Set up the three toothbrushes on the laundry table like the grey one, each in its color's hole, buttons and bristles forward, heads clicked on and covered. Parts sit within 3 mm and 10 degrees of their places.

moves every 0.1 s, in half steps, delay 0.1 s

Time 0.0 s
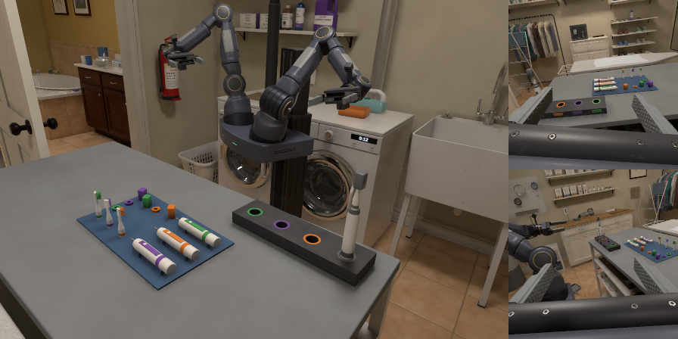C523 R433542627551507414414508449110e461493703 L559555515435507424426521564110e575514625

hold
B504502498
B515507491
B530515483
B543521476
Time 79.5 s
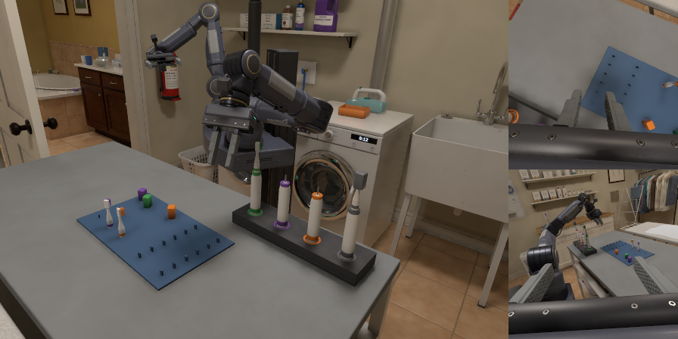C523 R411542611541507409409508460110e448493683 L480573420483585451406500533032e546560494

L368508504498474500500
L368508522498476500500e391484459
L373508531498476500500e390490467
L373512539498476500500e387494474
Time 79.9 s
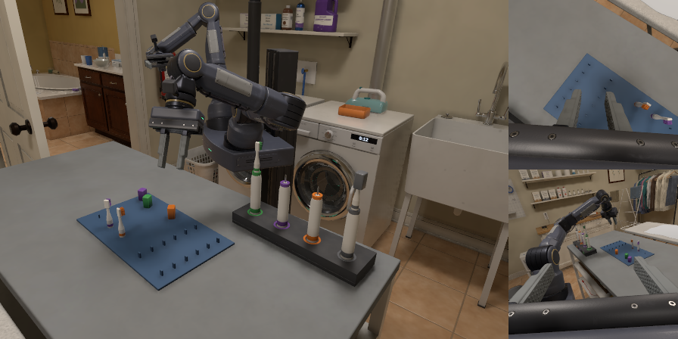C523 R411542611541507409409508460110e448493683 L453574421493585448401501516032e525556484

L374518543498476500500e385496482
L384532542498476500500e386506488
L391548539496476500500e389520493
L399572539496476500500e393538497
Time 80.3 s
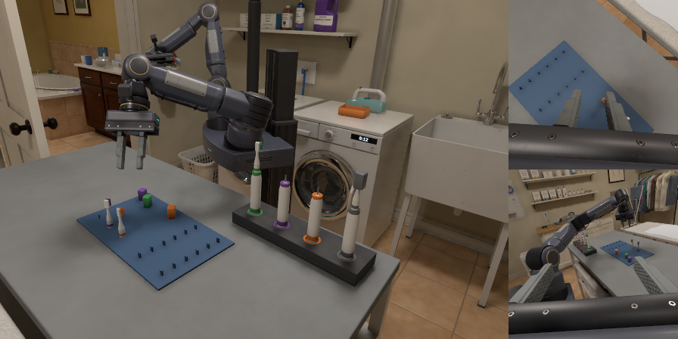C523 R411542611541507409409508460110e448493683 L428580429502584446400501498032e502555480

L415592533496476500500
L442610522496478500500
L463618516496480502500
L483618510496486502500
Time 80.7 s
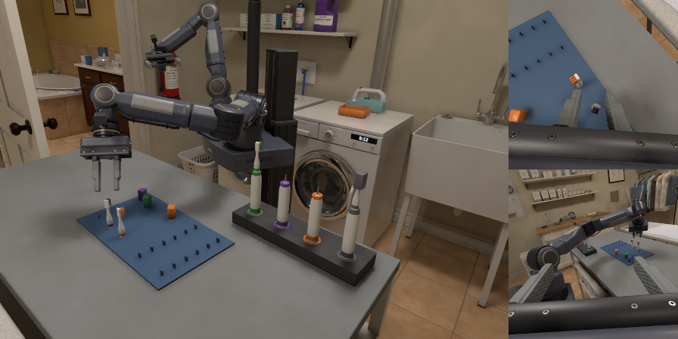C523 R410542611541507409409508460110e448493683 L413600434511583445402501481032e483564480

L494600505
L500578502500500500500
L500552502
L502526502
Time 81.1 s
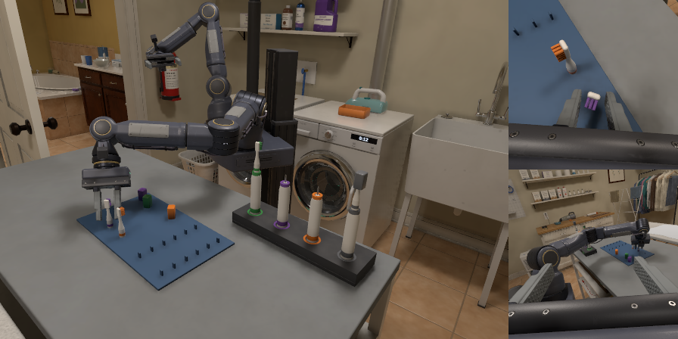C523 R411542611541507409409508460110e448493683 L411619435513582445403500477032e480575480

hold
L502498502
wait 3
L502496502
hold
hold
L502498502
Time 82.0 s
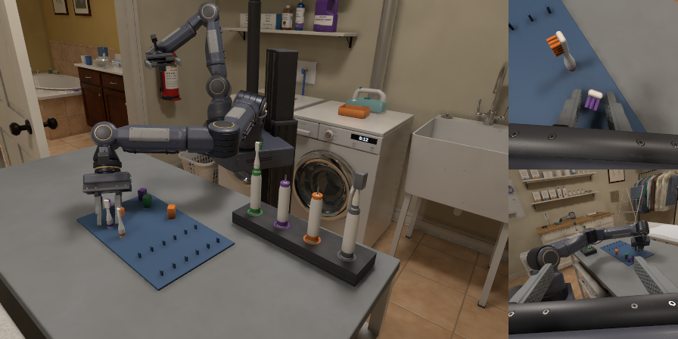C523 R411542611541507409409508460110e448493683 L411621435513582445403500477032e481576480

hold
hold
L502498502500500500468
hold
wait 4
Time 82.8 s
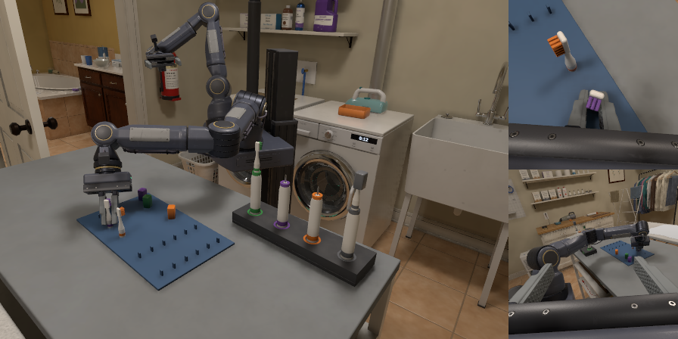C523 R411542611541507409409508460110e448493683 L411621435513582445403500477014e481576480

hold
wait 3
L504472502e502496500
L512444503
L538420502500506500500
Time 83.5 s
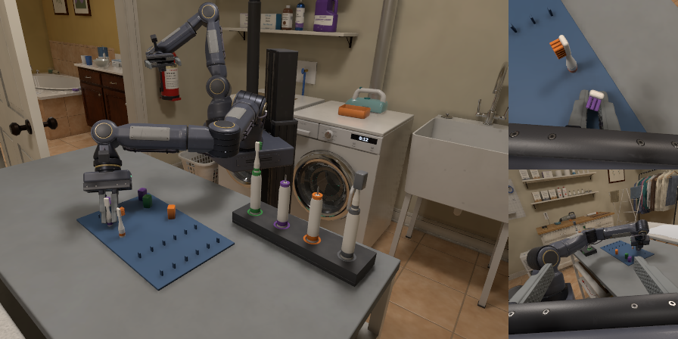C523 R410542611541507409409508460110e448493683 L412618435513582445403500477013e481576480

L571414503502514500500
L599416502502520500500
L613420502504522500500e629460501
L619426504504522500500e630466511
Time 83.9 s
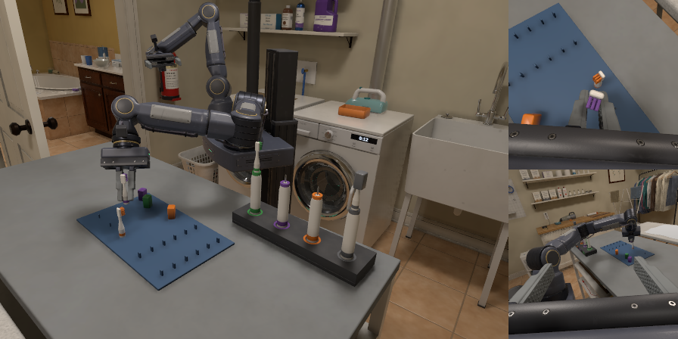C523 R411542611541507409409508460110e448493683 L427602435507583444401500488013e495567478

L621432503502522500500e631470523
L625434503502524500500e634474534
L627436503502524500500e627480543
L625438503502522500500e618488550
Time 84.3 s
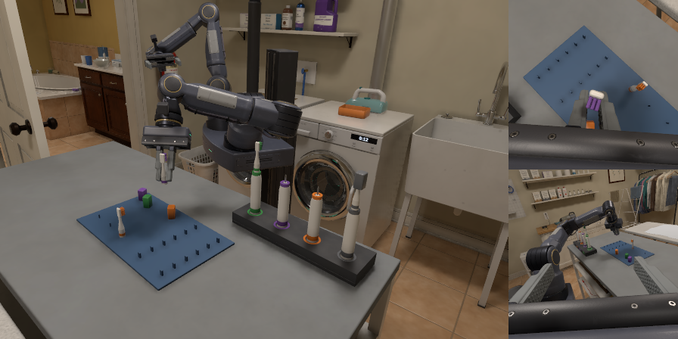C523 R411542611541507409409508460110e448493683 L451588436498584445400500504013e523561483

L625440503500522500500e615496558
L629442503500524500500e605500563
L629444505500524500500e595506566
L627450503498522500500e583514566
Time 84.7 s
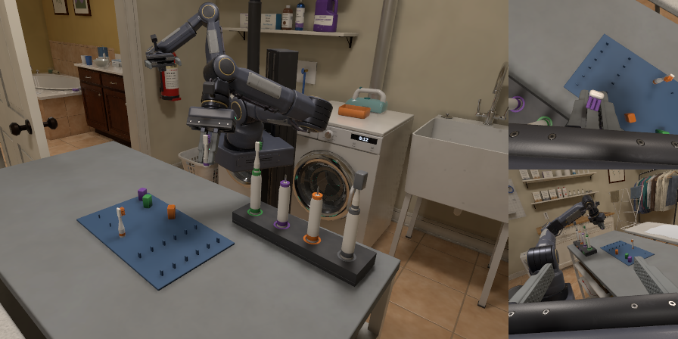C523 R411542611541507409409508460110e448493683 L477576436489584447402500521013e546560494

L629454503498520500500e573516565
L635462502498520500500e565524564
L633474502498520500500e557526562
L623498503498518500500
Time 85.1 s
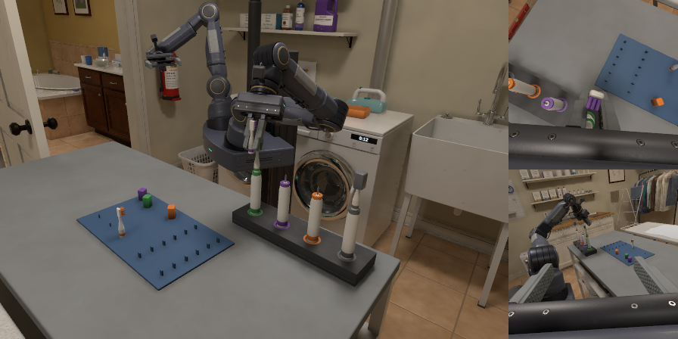C523 R411542611541507409409508460110e448493683 L503567436480583448406499535013e561563508

L609518505496516500500
L575536504498512500500
L540540502e514542523
L514528501500500498500e505526508
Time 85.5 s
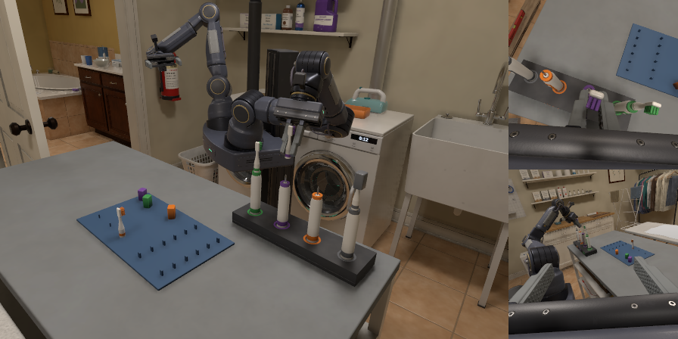C523 R411542611541507409409508460110e448493683 L523572437474582449410499544013e570571519

Re500498500 Le500512502
hold
hold
hold
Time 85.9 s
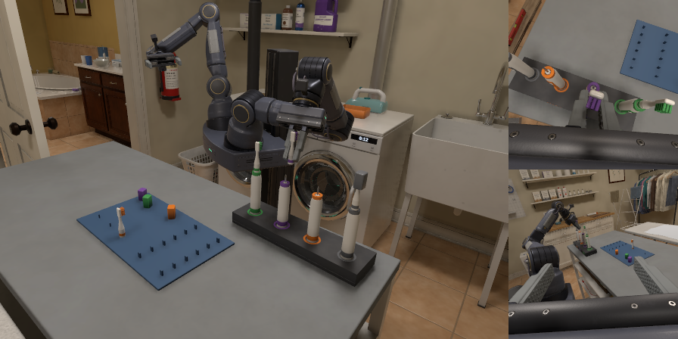C523 R411542611541507409409508460110e448493683 L524574437475582449410500544013e571574519

L500498502
L495500494500502500500
L488502479500504500500
L483506470
L485510473500502500500
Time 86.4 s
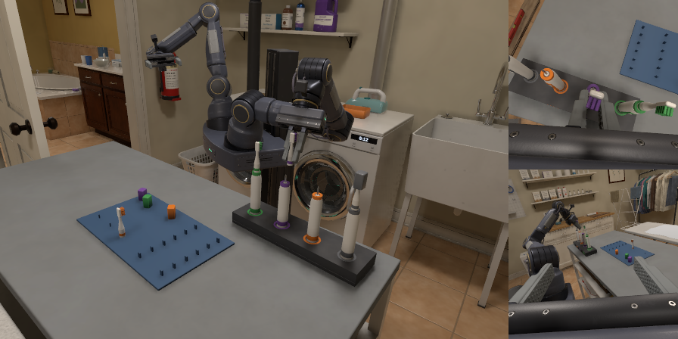C523 R411542611541507409409508460110e448493683 L523575435474582449411500545013e570574518

L490514485
L495516494498502500500
L498520500
L500524502
